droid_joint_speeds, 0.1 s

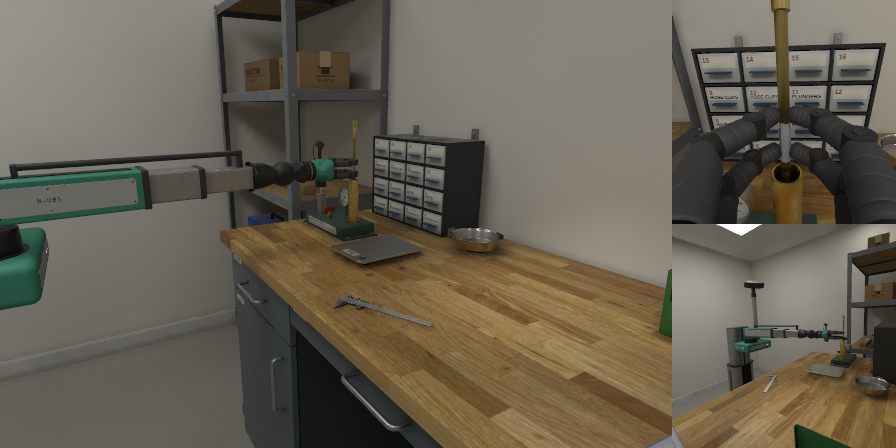R joints -3 117 116 2 0 88, 1007 52 1122, 100 5 0, 5 -100 0, 4, tips 18 -9 146, 18 11 146, -18 11 146, -18 -10 146. Torso joints 792. Camera 261 -1155 1317, 48 84 -26, 87 -50 -1

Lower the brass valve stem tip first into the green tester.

[0.00, 0.000, 0.000, 0.00, 0.00, 0.00, 0.94, 0.000, -0.038, 0.010, 0.000, 0.053, 0.016, 0.000, 0.049, 0.013, 0.000, -0.047, 0.012, 0.000]
